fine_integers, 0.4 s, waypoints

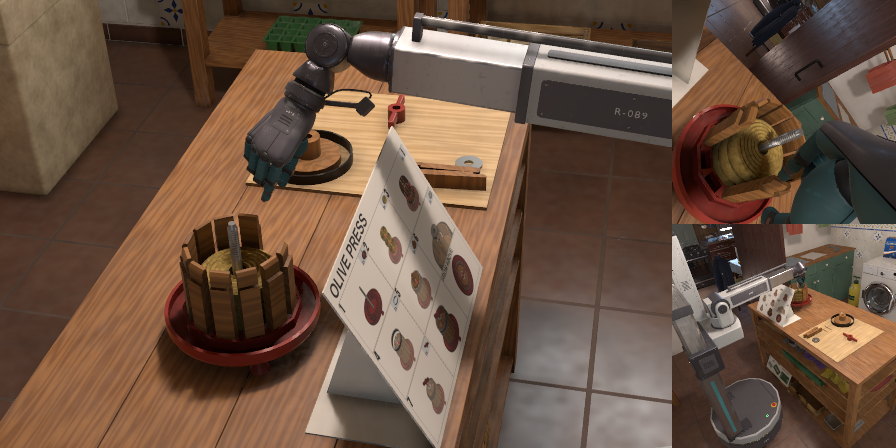R 771 81 210, 28 -5 -96, 29 96 3, 14, tips 15 25 122, 15 70 123, 6 36 86, -9 32 79, -18 32 70. Base. Camera 286 1400 1137, 23 -78 -58, -97 -25 -5
77073,8059,20977,4300,28248,-164,1377,1489,2451,12178,1532,7021,12313,620,3634,8642,-883,3151,7855,-1841,3207,7023,0,0,0

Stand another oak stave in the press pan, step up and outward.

77098,1605,20247,10456,26823,-1143,1434,1556,2402,12176,1531,7044,12307,628,3613,8618,-920,3173,7726,-1736,3167,7007,0,-7,0
